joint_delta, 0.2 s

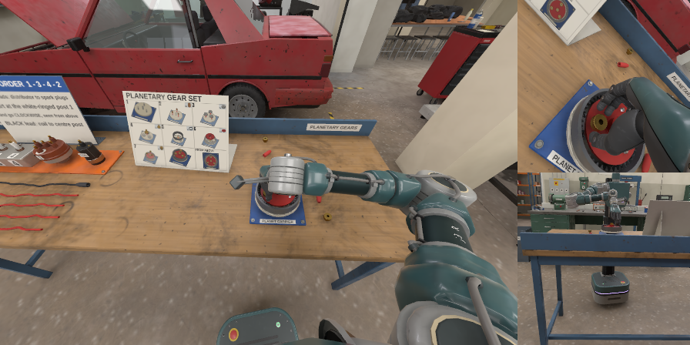R joints 65 50 -72 134 40 -93 78, 453 -97 929, 0 0 -100, 100 -3 0, 34, tips 16 22 125, 24 71 125, 6 71 125, -10 40 66, -22 39 59. Torso joints 671. Base. Head -9 48. Camera 131 -16 1390, 66 -11 -74, -16 -99 0

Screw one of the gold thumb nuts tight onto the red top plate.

R517496491477509515492501t500500500i500500500m500500500r500500500l501500499 B500500500
